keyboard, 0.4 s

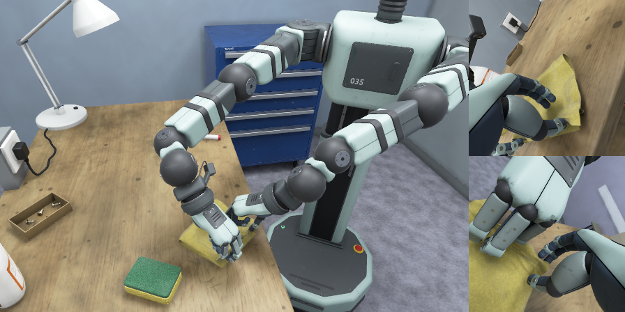R -11 535 390, 0 100 0, 80 0 -60, 26, tips 13 20 104, 20 59 105, 5 59 105, -9 34 55. L 34 539 460, -10 99 2, 96 10 -25, 26, tips 13 -20 104, 20 -59 105, 6 -59 105, -9 -34 55. Camera 1472, 1 60 80, 100 -2 0

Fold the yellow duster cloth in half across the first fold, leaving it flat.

R> d3 r28 s1 L> d2 r28 s2
